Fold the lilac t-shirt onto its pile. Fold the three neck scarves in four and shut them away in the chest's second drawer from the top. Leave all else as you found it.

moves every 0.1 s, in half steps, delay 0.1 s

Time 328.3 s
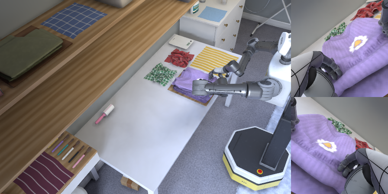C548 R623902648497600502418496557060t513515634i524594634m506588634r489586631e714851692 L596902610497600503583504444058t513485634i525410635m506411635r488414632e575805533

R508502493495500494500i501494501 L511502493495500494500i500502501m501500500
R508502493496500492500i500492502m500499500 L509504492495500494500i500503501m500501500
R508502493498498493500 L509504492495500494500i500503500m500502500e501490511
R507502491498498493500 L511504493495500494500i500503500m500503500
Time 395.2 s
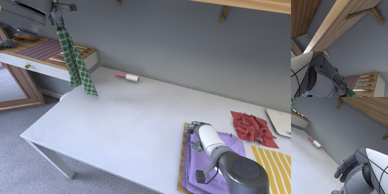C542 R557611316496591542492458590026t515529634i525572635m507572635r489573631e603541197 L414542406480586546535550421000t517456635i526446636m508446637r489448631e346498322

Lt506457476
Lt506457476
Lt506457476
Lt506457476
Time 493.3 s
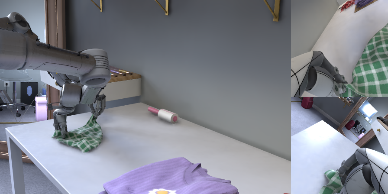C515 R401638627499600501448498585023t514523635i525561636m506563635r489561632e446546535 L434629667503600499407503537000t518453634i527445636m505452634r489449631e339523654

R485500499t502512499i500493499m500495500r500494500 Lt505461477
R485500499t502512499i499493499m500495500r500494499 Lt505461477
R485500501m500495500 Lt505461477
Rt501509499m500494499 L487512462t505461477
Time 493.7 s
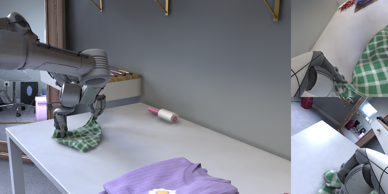C515 R400638628499600501448498585007t515532635i525553635m506557636r489553632e445546535 L434629667503600499407503537000t518453634i526445636m505452634r489449631e339523654

Rt501508500 Lt505461477
Rt501508498i500499499m500499499 Lt505461477
Rt503525492i497490496m500494497 Lt505461477
Rt505540482i495483491m499489494 Lt505461477
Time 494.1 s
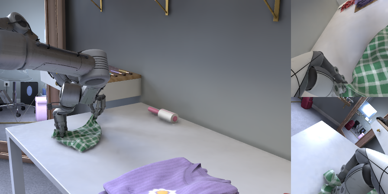C515 R400638628499600502448498585000t516535636i524550634m506553635r489551631e445547536 L434629667503600499407503537000t518453634i526445636m505452634r489449631e339523654

Rt506546477i494480489m499487493 Lt505461477
Rt506544477 Lt505461477
Rt506543477 Lt505461477
Rt506543477 Lt505461477
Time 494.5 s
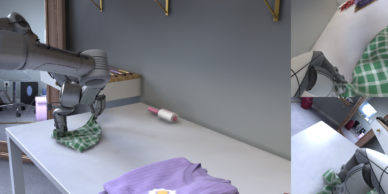C515 R400638628499600502448498585000t516538635i525550634m505551635r489551631e445547535 L434629667503600499407503537000t518453634i526445636m505452634r489449631e339523654

Rt506543477m500488493 Lt505461477
R490496497t506543477 Lt505461477
R490490497t506543477 Lt505461477
R490484497t506543477m498487493 Lt505461477
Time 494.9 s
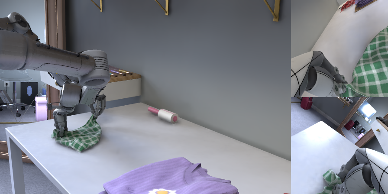C515 R400638628498600502448498586000t517539634i525551635m507552635r489551631e445547535 L434629667503600499407503537000t518453634i526445636m505452634r489449631e339523654

R491478495t506543477 Lt505461477
R493472496t506542477 Lt505461477
R492472498t506542477 Lt505461477
R492472498t506542477 Lt505461477
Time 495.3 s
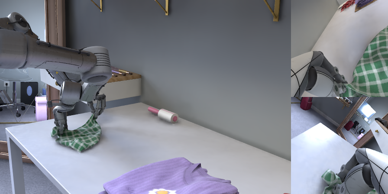C515 R400635628498600502448497586000t517539634i525551635m507552635r489551631e447544535 L434629667503600499407503537000t518453634i526445636m505452634r489449631e339523654

R492474498t506542477 Lt505461477
R494478498t506542477 Lt505461477
R492482498t506542477 Lt505461477
Rt506542477 Lt505461477
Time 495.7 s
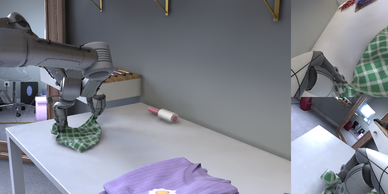C515 R401631628498600502448497586000t517539634i525551635m507552635r489551631e448541535 L434629667503600499407503537000t518453634i526445636m505452634r489449631e339523654

Rt506542477 Lt505461477
Rt506542477 Lt505461477
Rt506542477 Lt505461477
Rt506542477 Lt505461477
Rt506542477 Lt505461477
Rt506542477 Lt505461477
Rt506542477 Lt505461477
Rt506542477 Lt505461477
Rt506542477 Lt505461477
Rt506542477 Lt505461477
Rt506542477 Lt505461477
Rt506542477 Lt505461477
Rt506542477 Lt505461477
Rt506542477 Lt505461477
Rt506542477 Lt505461477
Rt506542477 Lt505461477
Rt506542477 Lt505461477
Rt506542477 Lt505461477
Rt506542477 Lt505461477
Rt506542477 Lt505461477
Rt506542477 Lt505461477
Rt506542477 Lt505461477
Rt506542477 Lt505461477
Rt506542477 Lt505461477
Rt506542477 Lt505461477
Rt506542477 Lt505461477
Rt506542477 Lt505461477
Rt506542477 Lt505461477
Rt506542477 Lt505461477
Rt506542477 Lt505461477
Rt506542477 Lt505461477
Rt506542477 Lt505461477
Rt506542477 Lt505461477
Rt506542477 Lt505461477
Rt506542477 Lt505461477
Rt506542477 Lt505461477
Rt506542477 Lt505461477
Rt506542477 Lt505461477
Rt506542477 Lt505461477
Rt506542477 Lt505461477
Rt506542477 Lt505461477
Rt506542477 Lt505461477
Rt506542477 Lt505461477
Rt506542477 Lt505461477
Rt506542477 Lt505461477
Rt506542477 Lt505461477
Rt506542477 Lt505461477
Rt506542477 Lt505461477
Rt506542477 Lt505461477
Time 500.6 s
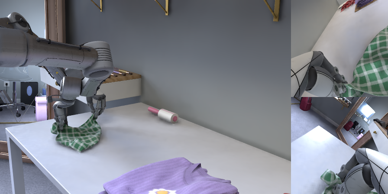C515 R401631628498600502449497586000t517539634i525551635m507552635r489551631e448540535 L434629667503600499407503537000t518453634i526445636m505452634r489449631e339523654

Rt506542477 L487512456t505461477
Rt506542477 Lt505461477
Rt506542477 Lt505461477
Rt506542477 Lt505461477
Rt506542477 Lt505462477
Rt506542477 Lt505462477
Rt506542477 Lt505461477
Rt506542477 Lt505461477
Rt506542477 Lt505461477
Rt506542477 Lt505462477
Rt506542477 Lt505462477
Rt506542477 Lt505461477
Rt506542477 Lt505461477
Rt506542477 Lt505461477
Rt506542477 Lt505462477
R491488495t506542477 L488506454t505462477
R492478491497506501500t506542477 L491496451493504502500t505461477
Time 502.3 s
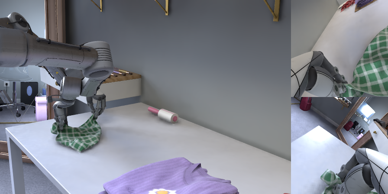C515 R400630628498600502449497586000t517539634i525551635m507552635r489551631e448540535 L434629667503600499407503537000t518453634i527445636m505452634r489449631e339523654

R492466485t506542477 L494484448496504501500t505461477
R492456479499504502500t506542477 L495472444496504501500t505461477
R495450477t506542477 L498462442496504501500t505462477
R493448477497506501500t506542477 L499462445497506501500t505462477
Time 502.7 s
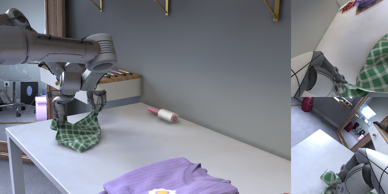C515 R401624624498600502447497585000t517539634i525551635m507552635r489551631e451534534 L436622665504600501407504536000t518453634i527445636m505452634r489449631e338518654

R493448477497504501500t506542477 L498462447497506501500t505461477
R493450477497504503500t506542477 L500462449498504499500t505461477
R493450477t506542477 L501462452498504499500t505462477
R493452475497504501500t506542477 L500460454498504499500t505462477
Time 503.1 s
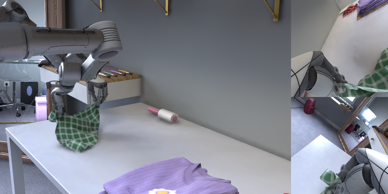C515 R402613620498600502445497583000t517539634i525551635m507552635r489551631e454524531 L439612660506600503408505538000t518453634i527445636m505452634r489449631e336510653

R493450477t506542477 L500460456498504499500t505462477
R493450477497504501500t506542477 L501460458500504500500t505461477
R493452475497504501500t506542477e525544475 L503460459500504500500t505461477
R493452475497504501500t506542477 L503460459500504500500t505462477
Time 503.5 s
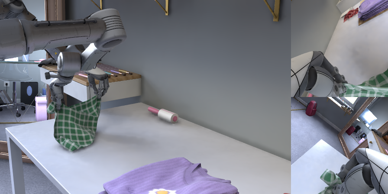C515 R402603615499600503443497582000t517539634i525551635m507552635r489551631e457515527 L441601655509600504408506539000t518452634i527445636m505452634r489449631e335502652

R498454474497502501500t506542477 L505464459500504500500t505462477
R501458471t506542477 L508466456500504500500t505462477
R507462466497502501500t506542477 L508468454501504498500t505462477
R507462465t506542477 L508468454503504499500t505462477
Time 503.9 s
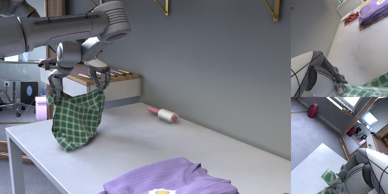C515 R404593609499600503442497581000t517539634i525551635m507552635r489551631e461509521 L444592648511599506409508541000t518453634i527445636m505452634r489449631e336494650

R507460466498502499500t506542477 L508468456503504499500t505462477
R507460466498500499500t506542477 L510466457501504498500t505462477
R507462466498500499500t506542477 L512466458501504498500t505462477
R509464467498500499500t506542477 L511466459503504499500t505462477
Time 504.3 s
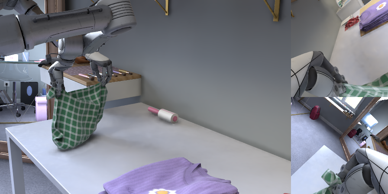C515 R407584601499600503440497580000t517539634i525551635m507552635r489551631e465504513 L448583641514599507410510543000t518453634i527445636m505452634r489449631e337488648

R509462467498498499500t506542477 L511466459503502499500t505462477
R509462467t506542477 L510464461503502499500t505462477
R509462467498500499500t506542477 L510464461503504497500t505462477
R507462466500498500500t506542477 L512466464503504497500t505462477
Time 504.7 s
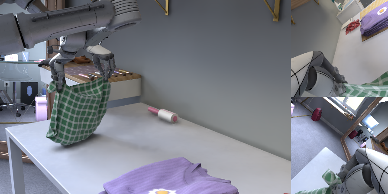C515 R410576594498600502439497579000t517539634i525551635m507552635r489551631e469500505 L452575633516598509411511545000t518452634i527445636m505452634r489449631e340481644

R509464465501496498500t506542477 L512468462503502499500t505462477
R512468464t506542477 L515470459503502499500t505462477
R512470462499498497500t506542477 L518474457503504499500t505462477
R515472461498498499500t506542477 L518476457503504499500t505462477
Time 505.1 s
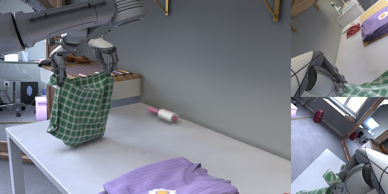C515 R413568587498600503437497577000t517539634i525551635m507552635r489551631e472497496 L456567625519598510413512547000t518452634i527445636m505452634r489449631e342475640

R515474461498498499500t506542477 L518476457503502499500t505462477
R515476459498496499500t506542477 L519476456503502499500t505462477
R515474459t506542477 L521476456505504497500t505462477
R515474459501496498500t506542477 L520476458t505462477
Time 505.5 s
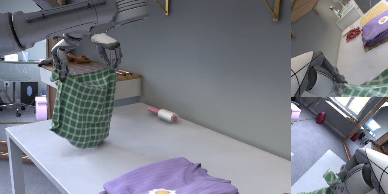C515 R417562578498600502435497576000t517539634i525551635m507552635r489551631e475496485 L461562616521597511414513549000t518452634i527445636m505452634r489449631e347470636

R515474459t506542477 L518476457503502499500t505462477
R515474461498498499500t506542477 L518474457503504499500t505461477
R511476466498498499500t506542478 L516478463t505462477
R507482473498498499500t506542478 L513484473503502499500t505462477
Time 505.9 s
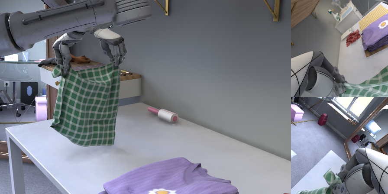C515 R422556569498600503433497574000t517539634i525551635m507552635r489551631e476495474 L466556607522597512416513552000t518452634i527445636m505452634r489449631e352465630

R503490484498498499500t506542477 L506492483t505462477
Rt506542477 L500496494501500498500t505462477
R496500501t506542477 Lt505462477
Rt506542477 Lt505462477
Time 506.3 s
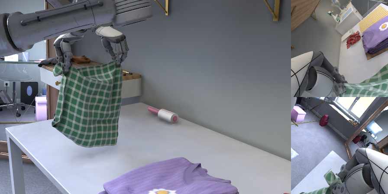C515 R423555566498600502432497573000t517539634i525551635m507552635r489551631e477495469 L468554603523597512416513553000t518452634i527445636m505452634r489449631e354463627

Rt506542477 Lt505462477
Rt506542477 Lt505462477
Rt506542477 Lt505462477
Rt506542477 Lt505462477
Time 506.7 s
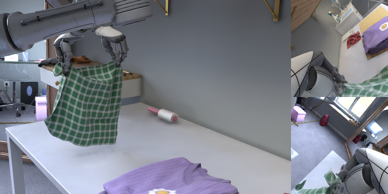C515 R423555566498600502432497573000t517539634i525551635m507552635r489551631e477495469 L468554604523597512416513553000t518452634i527445636m505452634r489449631e354463627

Rt506542477 Lt505462477
Rt506542477 Lt505462477
Rt506542477 Lt505462477
Rt506542477 Lt505462477
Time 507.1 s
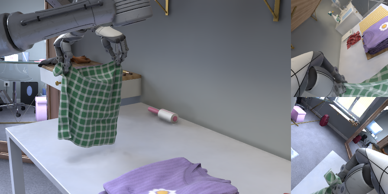C515 R423555566498600502432497573000t517539634i525551635m507552635r489551631e477495469 L468554604523597512416513553000t518452634i527445636m505452634r489449631e354463628

Rt506542477 Lt505462477
Rt506542477 Lt505462477
Rt506542477 Lt505462477
Rt506542477 Lt505462477
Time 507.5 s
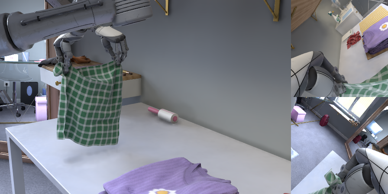C515 R423555566498600502432497573000t517539634i525551635m507552635r489551631e477495469 L468554604523596512416514553000t518452634i527445636m505452634r489449631e354463627

Rt506542477 Lt505462478
Rt506542477 Lt505462478
Rt506542477 Lt505462478
Rt506542477 Lt505462477
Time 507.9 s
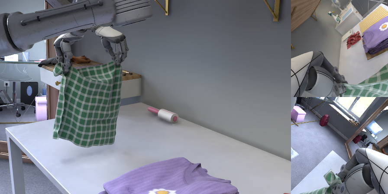C515 R423555566498600502432497573000t517539634i525551635m507552635r489551631e477495469 L468554604523596512416514553000t518452634i527445636m505452634r489449631e354464628

Rt506542477 Lt505462478
Rt506542477 Lt505461477
Rt506542477 Lt505461477
Rt506542477 Lt505461477
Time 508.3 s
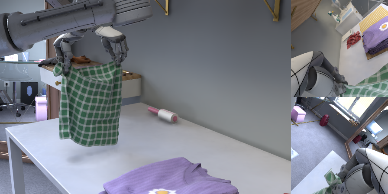C515 R423555566498600502432497573000t517539634i525551635m507552635r489551631e477495469 L468554604523597512416513553000t518453634i527445636m505452634r489449631e354463627

Rt506542477 Lt505461477
Rt506542477 Lt505461477
Rt506542477 Lt505461477
Rt506542477 Lt505461477
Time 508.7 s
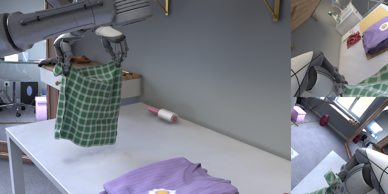C515 R423555566498600502432497573000t517539634i525551635m507552635r489551631e477495469 L468554604523596512416513553000t518453634i527445636m505452634r489449631e354463627

Rt506542477 Lt505461477
Rt506542477 Lt505461477
Rt506542477 Lt505461477
Rt506542477 Lt505461477
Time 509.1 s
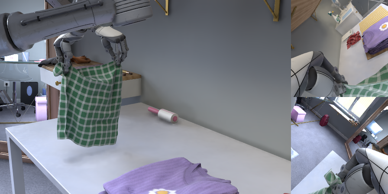C515 R423555566498600502432497573000t517539634i525551635m507552635r489551631e477495469 L468554604523597512416513553000t518453634i527445636m505452634r489449631e354463628

Rt506542477 Lt505461477
Rt506542477 Lt505461477
Rt506542477 Lt505461477
Rt506542477 Lt505461477
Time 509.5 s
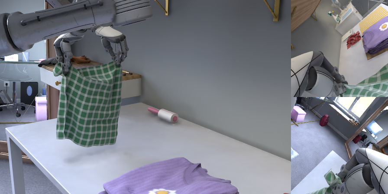C515 R423555566498600502432497573000t517539634i525551635m507552635r489551631e477495469 L468554604523597512416513553000t518453634i527445636m505452634r489449631e354463628

Rt506542477 Lt505461477
R496500499t506542477 L492502504t505461477
R497500497t506542477 L482502511501502503500t505461477
R500498494t506542477 L469502519501504504500t505461477
